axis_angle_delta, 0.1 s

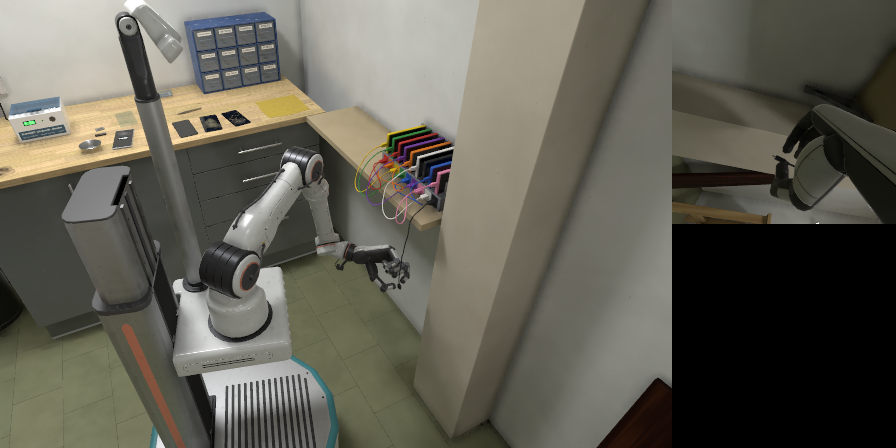R 577 198 620, 37 -87 -32, 93 32 21, 8, tips 24 46 154, 25 88 156, 9 62 105, -14 57 94, -30 55 84. Base. Camera 183 -822 1728, 13 78 -61, 98 -18 -1

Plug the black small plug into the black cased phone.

position: 0.0 0.0 0.0; rotation: -0.12 0.10 0.99 0.5; gripper: 0.7; thumb: 0.0 -0.1 0.0; index: 0.0 0.0 0.0; middle: 0.0 0.0 0.0; ring: 0.0 0.0 -0.1; little: 0.0 0.0 0.0
base: 0.0 0.0 0.0
